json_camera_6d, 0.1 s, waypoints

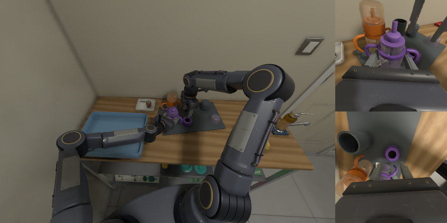R 116 -1 784, 0 66 75, 38 69 -61, 50. L 31 28 831, 53 -37 76, 82 42 -37, 67. Base. Camera 707, 0 -66 -75
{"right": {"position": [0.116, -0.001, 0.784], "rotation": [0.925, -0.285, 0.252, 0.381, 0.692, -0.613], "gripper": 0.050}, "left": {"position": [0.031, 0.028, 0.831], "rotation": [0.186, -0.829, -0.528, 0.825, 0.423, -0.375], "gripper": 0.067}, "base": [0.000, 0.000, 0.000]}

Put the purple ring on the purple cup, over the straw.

{"right": {"position": [0.124, 0.033, 0.820], "rotation": [0.911, -0.308, 0.273, 0.412, 0.682, -0.605], "gripper": 0.082}, "left": {"position": [0.031, 0.028, 0.831], "rotation": [0.184, -0.828, -0.529, 0.825, 0.423, -0.374], "gripper": 0.061}, "base": [0.000, 0.000, 0.000]}
